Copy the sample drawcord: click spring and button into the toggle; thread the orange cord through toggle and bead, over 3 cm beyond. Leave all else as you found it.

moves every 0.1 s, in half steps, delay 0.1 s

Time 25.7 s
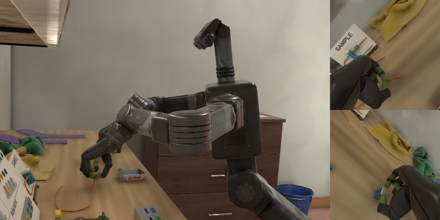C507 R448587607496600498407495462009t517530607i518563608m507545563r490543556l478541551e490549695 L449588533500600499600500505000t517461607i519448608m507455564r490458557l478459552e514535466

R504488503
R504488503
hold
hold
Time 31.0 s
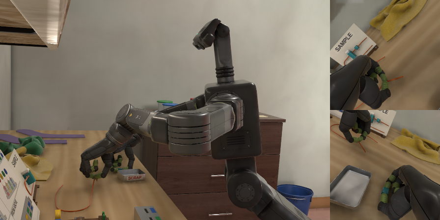C507 R463595576508594467406496465003t518533606i518559608m507543569r491540561l479539555e487564680 L449588533500600499600500505000t517461607i519448608m507455564r490458557l478459552e514535466

R502470502
R502462500m500501498l500501499
R502464500
R502474500m500501498r500501499l500501499
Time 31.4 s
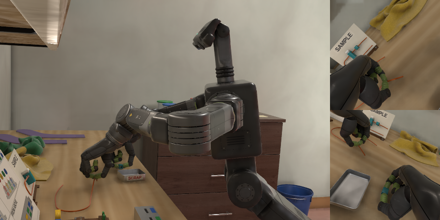C507 R463589576508594466406496465003t518533606i518559608m507544566r490541558l478540553e486561680 L449588533500600499600500505000t517461607i519448608m507455564r490458557l478459552e514535466

hold
R502494502
hold
hold
R502486502 L504496513504496499500
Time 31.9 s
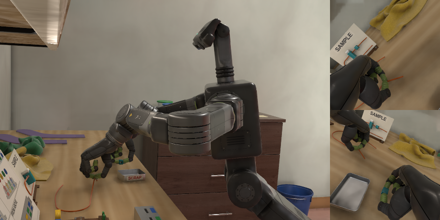C507 R463587576508594467406496465004t518533606i518559608m507545564r490542558l478541552e485560680 L449588533500600499600500505000t517461607i519448608m507455564r490458557l478459552e514535466

R499474508 L508496526511494496500
R490466527497500504500 L515494547521492493500
R479470551496500510500 L520494562528488492500
R467480580494498513500e536500579 L524492573532486489500e473498514
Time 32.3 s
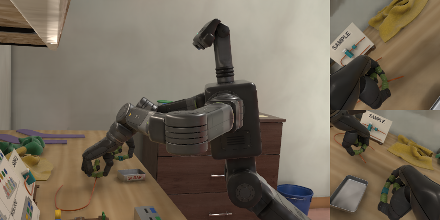C507 R462583579507594466406494465004t518533606i518559608m507545564r490542558l478541552e486557685 L450588539503599510599496509000t517461607i519448608m507455564r490458557l478459552e510536467

R458490596493498517500 L524492577532486489500
R454500606491500517500 L522492575534486489500
R455498604491500519500 L524494575534486489500
R455502604493500517500 L526494573534486487500
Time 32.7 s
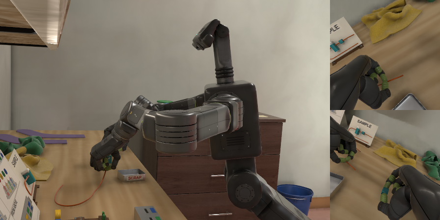C507 R452581599496592461408482465004t518533606i518559608m507545564r490542558l478541552e499557704 L455587555509594533597485517000t517461607i519448608m507455564r490458557l478459552e504536470

R455506600493498517500 L524496575533486487500
R468528570496498513500 L518498578530486489500
R486548534497500508500 L511504581528490492500e456518535
R500548502 L497512579519494495500e446518544
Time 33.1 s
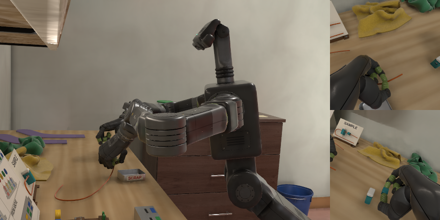C507 R444585615487590458411471465004t518533606i518559608m507545564r490542558l478541552e510558714 L459586572512583554594473522000t517461607i519448608m507455564r490458557l478459552e497540476

R507532485 L486516573511496498500
R510516477 L481518566
R512508478 L480516558
R508502487 L485512542
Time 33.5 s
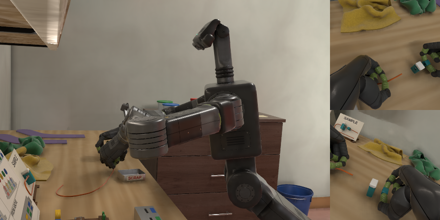C507 R445591613486589457411470466004t518533606i518559608m507545564r490542558l478541552e510563712 L456589587512579560593469522000t517461607i519448608m507455564r490458557l478459552e486544487

L491506529
L496500513
R502496498
hold
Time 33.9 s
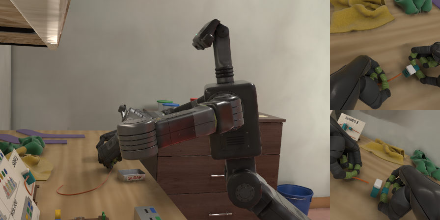C507 R446592612486589457411470466004t518533606i518559608m507545564r490542558l478541552e510563711 L454591592512579560593469522000t517461607i519448608m507455564r490458557l478459552e483546490

hold
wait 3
R500500498 L502498498
hold
hold
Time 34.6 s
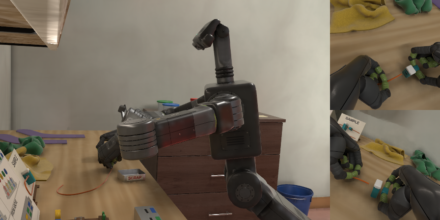C507 R446592611486589457411470466004t518533606i518559608m507545564r490542558l478541552e509563711 L454591592512579560593470522000t517461607i519448608m507455564r490458557l478459552e483546490

hold
R504496499500498502500 L501500504504500501500
R505496497498496502500 L501502508506500503500
R505498497498496502500 L500502512508500503500
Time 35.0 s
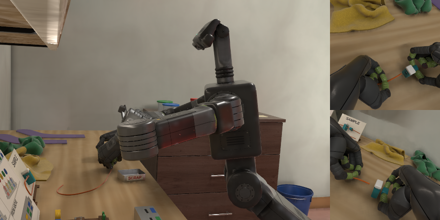C507 R446591611486589456412469465004t518533606i518559608m507545564r490542558l478541552e510563711 L454591592511578561593470522000t517461607i519448608m507455564r490458557l478459552e483546490

R503498496498496500500 L500502514506500503500
L498500514
L496498513502500500500
L495498515
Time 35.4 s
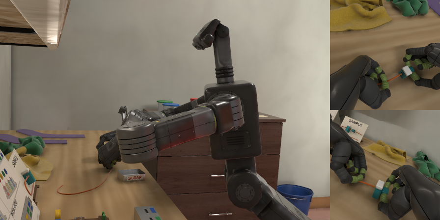C507 R446592610487589455412469463004t518533606i518559608m507545564r490542558l478541552e510563711 L454592595510577564593470521000t517461607i519448608m507455564r490458557l478459552e482548492

L495498515e487496516
L495498517
L493498519
L493498519
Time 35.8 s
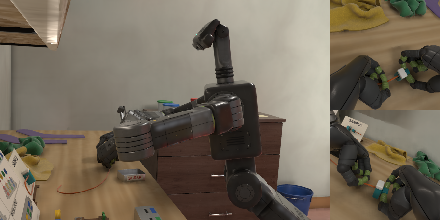C507 R446592610487589455412469463004t518533606i518559608m507545564r490542558l478541552e509563711 L452592599511576564593470521000t517461607i519448608m507455564r490458557l478459552e480548495

L493498519
L493498517
L495498515
hold
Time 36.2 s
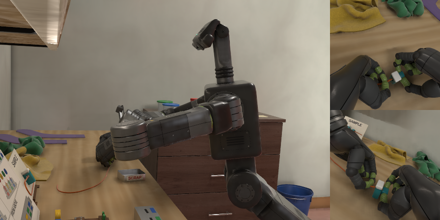C507 R446591610487589455412469463004t518533606i518559608m507545564r490542558l478541552e509563711 L451592603511576564593470520000t517461607i519448608m507455564r490458557l478459552e478548499

L500498502
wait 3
Lt501496497i501503498m500500501r500500501
L502496500t501501498i500498499m500500502r500500502l501501503
Lt500506499i499491499m500501507r500502506l500501503
Lt500508500i498490500m500500506r500501504l500501506
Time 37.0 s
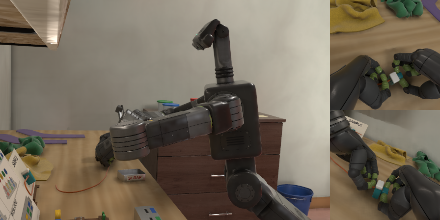C507 R446592610487589455412469463004t518533606i518559608m507545564r490542558l478541552e509563711 L450592603511576564593470521000t518461606i519447607m507455566r490458559l479460554e477548499

Li499492501m500500504
Lm500500502r500500502l501501504
Lm499500502r500500502
Lm499501503r500500502
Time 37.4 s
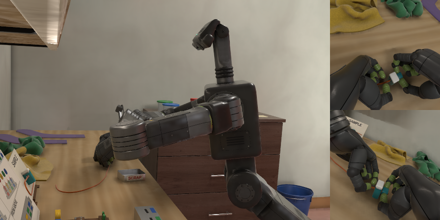C507 R446592610487589455412469463004t518533606i518559608m507545564r490542558l478541552e509563711 L450592603511576564593470521007t518469607i518438608m506456572r490459564l479461560e477548499

Lm500500502r500500502
hold
Lm500500501
hold
L503496494
L509492485
L512492476493498503500
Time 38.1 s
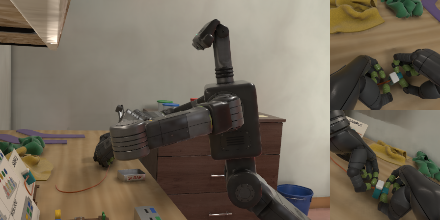C507 R446592610487589455412469463004t518533606i518559608m507545564r490542558l478541552e509563711 L451591602511576564593470521007t518469607i518437608m506457574r490459566l479461560e478548498

L515492470481494505500
L517494470473492506500
L518494475466492507500e479470529
L516496476465490506500e473468538
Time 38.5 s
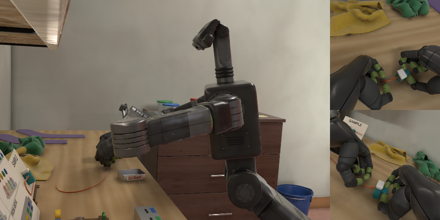C507 R446591610487589455412469463004t518533606i518559608m507545564r490542558l478541552e510563711 L453591596505584553593476528007t518469607i518437608m506457574r490459566l479461560e476544500

L516496478464490508500
L514498478466492507500
L511496482470492507500
L509496485477494504500
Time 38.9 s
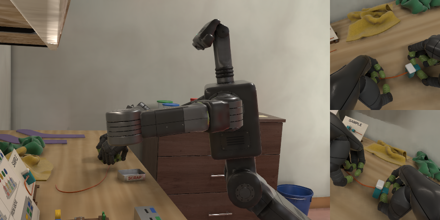C507 R446592610487589455412469463004t518533606i518559608m507545564r490542558l478541552e510563711 L455591591498595532592489538007t518469607i518437608m506457574r490459566l479461560e472540508

hold
L502498498
hold
hold
L498502500498508500500
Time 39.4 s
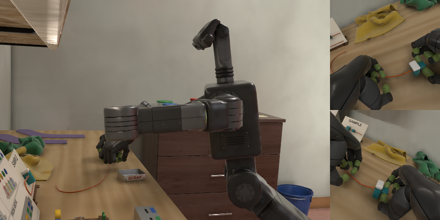C507 R446591610487589455412469463004t518533606i518559608m507545564r490542558l478541552e510563711 L456591589496597525591493541007t518469607i518437608m506457574r490459566l479461560e470539510

L494504499496518499500
L490506498494526501500
L488506498492530501500
L488506500492532501500
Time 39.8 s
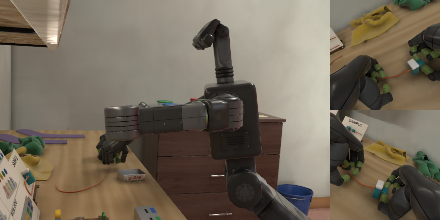C507 R446591610487589455412469463004t518533606i518559608m507545564r490542558l478541552e510563711 L455592589499598522596494528007t518469607i518437608m506457574r490459566l479461560e472538507

L486506500492532499500e509488485
L490510500492528499500e506488487
L492510499494522499500t500497500i500503500
L496512499496514499500t500495500i500505500
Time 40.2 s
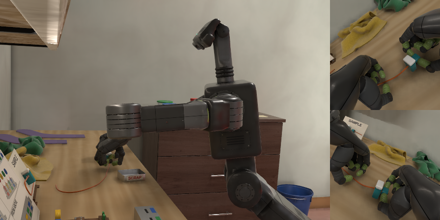C507 R446591610487589455412469463004t518533606i518559608m507545564r490542558l478541552e510563711 L452594589504599515600495508007t518469607i518438608m506457574r490459566l479461560e473537504

L498512498i500505500
Li501505500
Li501505500
L504502501500500500500t500499500
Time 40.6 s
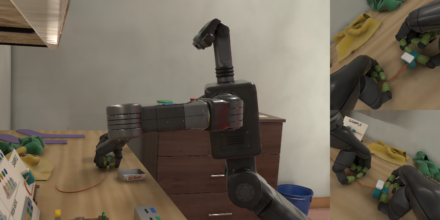C507 R446592610487589455412469463004t518533606i518559608m507545564r490542558l478541552e510563711 L451596589505599514600495504000t518464607i519443608m506457574r490459566l479461560e473537504

Lt500498500i500504500
Lt500497500i500503500
hold
Lt500496500i500503500
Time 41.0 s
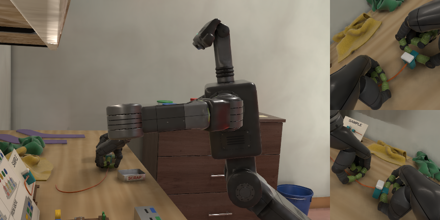C507 R446591610487589455412469463004t518533606i518559608m507545564r490542558l478541552e510563711 L451596589504599514600495504000t518461606i519448608m506457574r490459566l479461560e473537504

Lt500496500i501504499
hold
Lt500499499i500501499
Lt500497498i500504498m500500498r500500499l500499498
Lt500496497m500500497r500500497l500500497
L503496505502496498500i501504498m500500497
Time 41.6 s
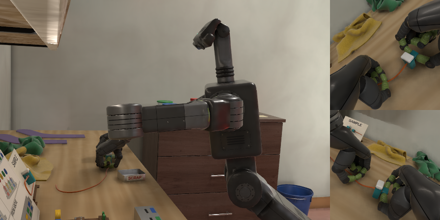C507 R446592610487589455412469463004t518533606i518559608m507545564r490542558l478541552e510563711 L451596589504599514600495504000t517461606i519448608m506456573r490459565l479461559e473537504

L503490509507492497500m500500497r500500497l501500497
L502488512513484494500m500500497r500500497
L504488513518476491500t500496498m500500497l501499498
L506490513520472489500t500497499i500502499m500500497r500499498l500499498
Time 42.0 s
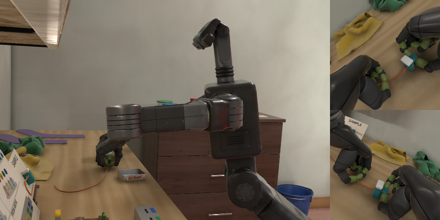C507 R446591610487589455412469463004t518533606i518559608m507545564r490542558l478541552e510563711 L451594591506598520599491511000t518461607i520449608m506456569r490459561l479461555e473538505

L506492513522470489500
L506492513522470489500
L508492513522470487500
L506492513520474489500m500500501l500500501e499510504
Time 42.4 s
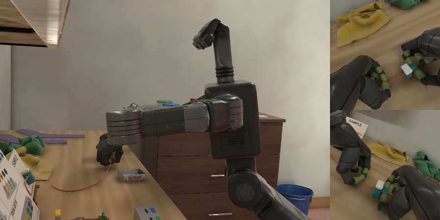C507 R446591610487589455412469463004t518533606i518559608m507545564r490542558l478541552e510563711 L452593594508593536594480529000t517461607i519448608m506456567r490459560l479460554e473542505

L504494511515478492500r500500501e497506504
L503496507509486495500
hold
hold
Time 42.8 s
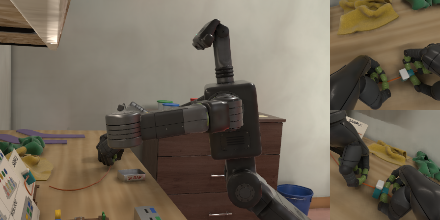C507 R446592610487589455412469463004t518533606i518559608m507545564r490542558l478541552e510563711 L453592597507589546588472539000t517461607i519448608m506456568r490459561l479460555e473543506

hold
hold
R500500502503498494500 L499498504502500500500
R497502504506498487500 L496496510504500499500
R497500506507500483500 L496496513505500497500
